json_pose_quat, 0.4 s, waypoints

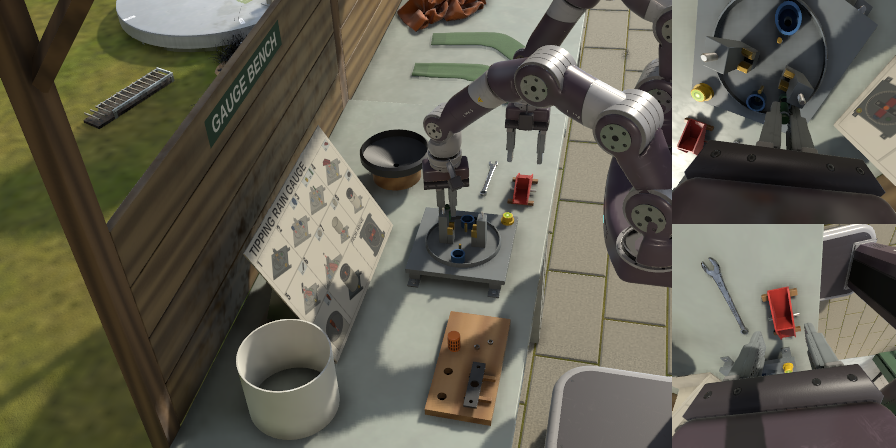R 337 -186 89, -1 27 -96, -100 0 0, 56. L 477 27 88, -1 0 -100, 97 26 -1, 13. Base. Camera 173 1443 1274, 29 -71 -64, -95 -29 -11
{"right": {"position": [0.337, -0.186, 0.089], "rotation": [0.095, -0.701, 0.699, 0.099], "gripper": 0.056}, "left": {"position": [0.477, 0.027, 0.088], "rotation": [0.006, -0.609, -0.793, 0.001], "gripper": 0.013}, "base": [0.000, 0.000, 0.000]}

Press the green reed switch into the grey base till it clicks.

{"right": {"position": [0.336, -0.180, 0.070], "rotation": [0.098, -0.701, 0.699, 0.102]}, "left": {"position": [0.478, 0.027, 0.078], "rotation": [0.000, -0.609, -0.793, 0.001], "gripper": 0.000}}
